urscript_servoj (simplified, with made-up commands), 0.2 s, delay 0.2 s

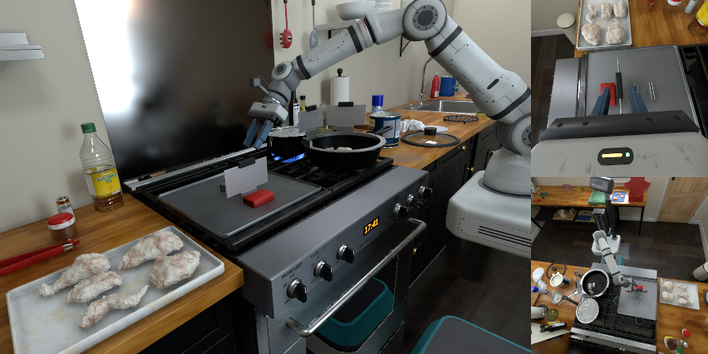R joints -32 39 76 47 50 -83, 600 485 1107, 2 66 -75, 100 -2 1, 33. Torso joints 536. Base. Camera -60 1055 1331, 69 -64 -35, -70 -71 -7
servoj([-0.5614, 0.6766, 1.3246, 0.8117, 0.8646, -1.4525])
rq_move(178)
set_torso([0.536])
set_base([0.000, 0.000, 0.0000])

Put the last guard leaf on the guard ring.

servoj([-0.5667, 0.6870, 1.3186, 0.8144, 0.8577, -1.4520])
